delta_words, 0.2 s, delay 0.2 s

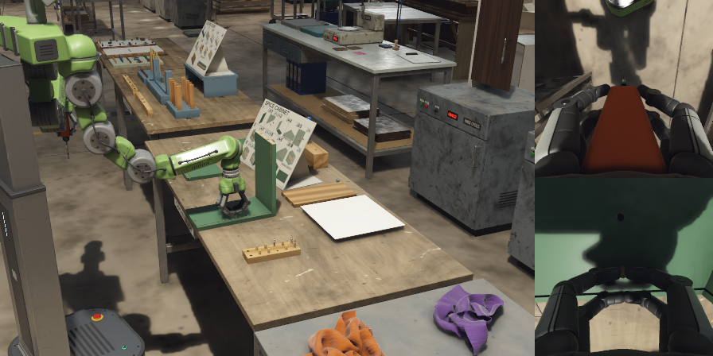R -120 966 1971, 5 100 -2, 91 -4 40, 3, tips 19 -10 130, 18 9 130, -18 6 129, -18 -6 129. L -894 843 2542, 0 100 0, -97 0 -25, 35, tips 19 25 145, 18 -26 146, -18 -25 146, -18 26 146. Base. Camera 988, 0 39 92, 100 0 0

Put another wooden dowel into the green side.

R left 1 down 14 near 1 tipaway 0 close 3t500515490i500477483m500480485r500520485 L right 1 up 1 tipaway 0 close 15t499468485i501543478m501543476r501457477 B500500500
